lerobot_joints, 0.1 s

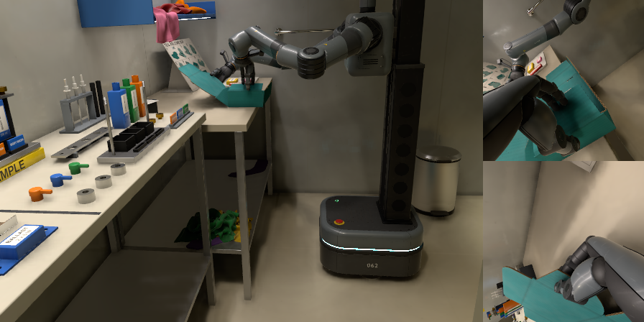R joints 47 26 -4 58 84 -64 80, 776 -154 903, 17 98 14, 61 1 -79, 0, tips 16 37 123, 24 50 125, 6 50 124, -13 50 121. L joints 49 58 -36 107 103 -73 -40, 543 100 900, 1 -10 -100, -1 100 -10, 57, tips 17 -10 124, 27 -84 124, 6 -84 124, -16 -83 121. Torso joints 546. Base. Camera 263 1885 1187, 17 -93 -33, -98 -16 -5
{"right_j1.pos": 47.1, "right_j2.pos": 26.1, "right_j3.pos": -4.5, "right_j4.pos": 57.6, "right_j5.pos": 84.4, "right_j6.pos": -63.8, "right_j7.pos": 79.5, "right_grip.pos": 0, "right_thumb_x.pos": 16.5, "right_thumb_y.pos": 36.8, "right_thumb_z.pos": 123.0, "right_index_x.pos": 23.7, "right_index_y.pos": 49.6, "right_index_z.pos": 124.7, "right_middle_x.pos": 5.6, "right_middle_y.pos": 50.1, "right_middle_z.pos": 124.3, "right_ring_x.pos": -12.8, "right_ring_y.pos": 49.9, "right_ring_z.pos": 121.4, "left_j1.pos": 48.9, "left_j2.pos": 57.6, "left_j3.pos": -36.1, "left_j4.pos": 107.1, "left_j5.pos": 103.4, "left_j6.pos": -72.7, "left_j7.pos": -39.6, "left_grip.pos": 60, "left_thumb_x.pos": 16.5, "left_thumb_y.pos": -9.8, "left_thumb_z.pos": 123.8, "left_index_x.pos": 26.9, "left_index_y.pos": -83.8, "left_index_z.pos": 124.5, "left_middle_x.pos": 5.6, "left_middle_y.pos": -83.6, "left_middle_z.pos": 124.5, "left_ring_x.pos": -15.9, "left_ring_y.pos": -83.5, "left_ring_z.pos": 121.1, "t1.pos": 545.8, "forward.pos": 0.0, "left.pos": 0.0, "turn_left.pos": 0.0}

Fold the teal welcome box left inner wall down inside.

{"right_j1.pos": 43.3, "right_j2.pos": 26.3, "right_j3.pos": -3.4, "right_j4.pos": 64.3, "right_j5.pos": 84.2, "right_j6.pos": -62.2, "right_j7.pos": 78.4, "right_grip.pos": 0, "right_thumb_x.pos": 22.8, "right_thumb_y.pos": 73.9, "right_thumb_z.pos": 102.4, "right_index_x.pos": 21.7, "right_index_y.pos": 25.2, "right_index_z.pos": 111.6, "right_middle_x.pos": 5.6, "right_middle_y.pos": 37.7, "right_middle_z.pos": 117.3, "right_ring_x.pos": -11.9, "right_ring_y.pos": 43.6, "right_ring_z.pos": 118.6, "left_j1.pos": 48.9, "left_j2.pos": 57.6, "left_j3.pos": -36.2, "left_j4.pos": 107.2, "left_j5.pos": 103.2, "left_j6.pos": -72.6, "left_j7.pos": -39.5, "left_grip.pos": 60, "left_thumb_x.pos": 16.7, "left_thumb_y.pos": -10.3, "left_thumb_z.pos": 123.8, "left_index_x.pos": 26.9, "left_index_y.pos": -84.4, "left_index_z.pos": 124.5, "left_middle_x.pos": 5.6, "left_middle_y.pos": -84.0, "left_middle_z.pos": 124.4, "left_ring_x.pos": -16.1, "left_ring_y.pos": -83.3, "left_ring_z.pos": 121.1, "t1.pos": 545.7, "forward.pos": 0.0, "left.pos": 0.0, "turn_left.pos": 0.0}
